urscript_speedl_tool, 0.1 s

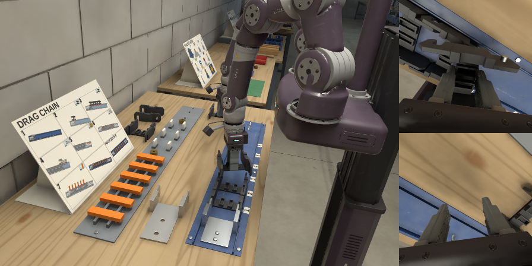R 155 590 1401, 0 100 0, -51 0 86, 56. L 152 578 965, 8 99 -6, -9 7 99, 35. Base. Camera 656, 3 44 90, 100 -7 0

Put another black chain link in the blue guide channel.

speedl(in_tool([-0.097, 0.206, 0.001, -0.02, 0.03, 1.07]), a=5) # right
rq_move(102) # right
speedl(in_tool([-0.074, 0.137, -0.004, 0.09, 0.03, 0.99]), a=5) # left
rq_move(186) # left
set_base([0.000, 0.000, 0.00])
